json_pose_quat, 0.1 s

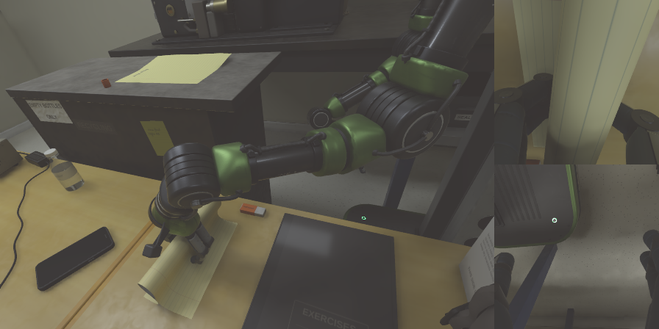R 275 -68 587, -11 -8 -99, 99 -5 -10, 126, tips 0 -75 146, 12 74 147, -12 74 147. L 525 523 780, 0 0 -100, 100 0 0, 5, tips 0 10 142, 12 -12 144, -12 -12 144. Camera 252 729 1219, 38 -70 -60, -91 -38 -13
{"right": {"position": [0.275, -0.068, 0.587], "rotation": [0.009, -0.722, -0.689, 0.065], "gripper": 0.126, "thumb": [0.000, -0.075, 0.146], "index": [0.012, 0.074, 0.147], "middle": [-0.012, 0.074, 0.147]}, "left": {"position": [0.525, 0.523, 0.780], "rotation": [0.001, -0.705, -0.709, 0.000], "gripper": 0.005, "thumb": [0.000, 0.010, 0.142], "index": [0.012, -0.012, 0.144], "middle": [-0.012, -0.012, 0.144]}}

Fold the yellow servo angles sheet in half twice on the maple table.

{"right": {"position": [0.275, -0.069, 0.587]}, "left": {"position": [0.525, 0.523, 0.783], "gripper": 0.000, "thumb": [0.000, 0.008, 0.142], "index": [0.012, -0.009, 0.144], "middle": [-0.012, -0.010, 0.144]}}
